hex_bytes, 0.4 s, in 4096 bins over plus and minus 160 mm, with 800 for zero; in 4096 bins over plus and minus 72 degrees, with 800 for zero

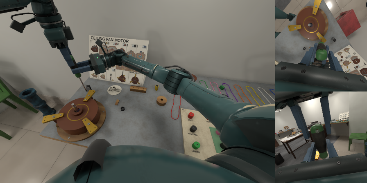R -276 256 390, -90 1 -44, -44 0 90, 32. L -276 213 389, 0 100 0, -44 0 90, 46. Base. Head -18 46. Camera 507, 0 72 70, 100 0 0

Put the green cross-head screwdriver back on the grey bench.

78F7A77567D67A0801FFF8F973D5F87FF7FE863948800800800800800
